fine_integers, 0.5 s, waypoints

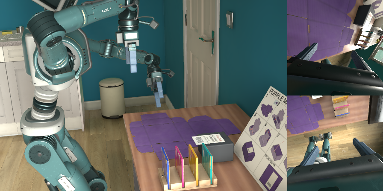R 295 -336 1183, 0 0 -100, 0 -100 0, 110. L 462 71 899, 2 -65 -76, -3 -76 65, 110. Base. Camera 152 -1653 1520, 13 94 -32, 99 -15 -5
29542,-33571,118350,-31411,-9,1,11000,46177,7144,89862,24386,-253,396,11000,0,0,0

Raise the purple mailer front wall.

30541,-36718,111595,-30080,-600,125,11000,45715,7532,89653,24453,117,42,11000,-20,10,0
